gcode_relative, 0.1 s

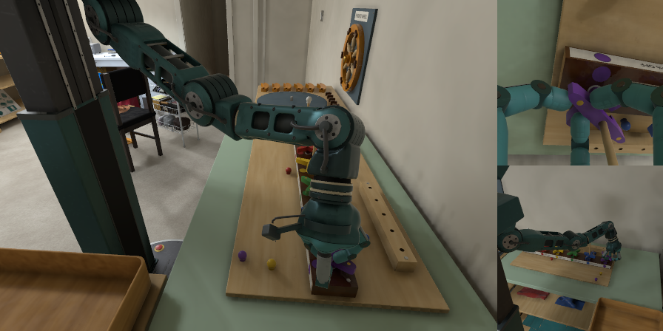R 577 -355 79, 14 13 -98, 26 95 17, 19, tips 0 -17 136, 17 10 137, -15 8 137. Base. Camera 476 -694 476, -10 85 -51, 99 11 -1

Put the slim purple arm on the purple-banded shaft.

G91 G1 X0.0 Y0.0 Z-2.2 A0.0 B0.0 C0.0 S3.8
